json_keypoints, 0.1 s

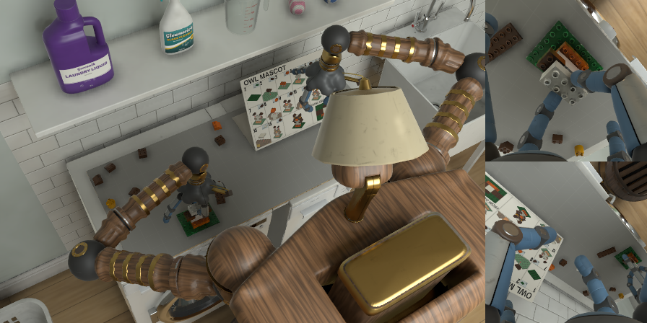R 529 -322 383, 0 0 -100, 0 100 0, 44, tips 0 -32 179, 146 0 158, 0 32 179, -146 0 158. L 514 140 107, 0 1 -100, -100 3 0, 25, tips 0 22 178, 116 0 177, 0 -22 178, -115 0 177. Base. Camera -270 503 1674, 46 -31 -83, -50 -87 5
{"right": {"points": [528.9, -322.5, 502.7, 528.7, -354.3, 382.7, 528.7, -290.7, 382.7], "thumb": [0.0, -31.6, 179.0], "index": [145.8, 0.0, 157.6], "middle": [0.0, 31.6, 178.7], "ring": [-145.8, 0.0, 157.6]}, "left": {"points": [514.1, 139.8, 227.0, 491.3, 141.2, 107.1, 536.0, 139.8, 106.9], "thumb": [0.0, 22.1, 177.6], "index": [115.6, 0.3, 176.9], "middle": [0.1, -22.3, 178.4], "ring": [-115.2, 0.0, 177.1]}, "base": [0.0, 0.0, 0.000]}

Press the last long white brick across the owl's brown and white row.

{"right": {"points": [529.2, -322.9, 502.5, 528.9, -354.6, 382.5, 528.9, -291.1, 382.5], "index": [146.5, 0.0, 157.0], "middle": [0.0, 31.2, 178.3], "ring": [-146.5, 0.0, 157.0]}, "left": {"points": [514.5, 139.9, 227.3, 499.3, 140.9, 107.3, 529.3, 139.9, 107.2], "thumb": [0.0, 0.7, 164.1], "index": [115.1, 0.3, 177.1], "middle": [0.1, 10.4, 156.5], "ring": [-115.1, 0.0, 177.2]}, "base": [0.0, -0.1, 0.000]}
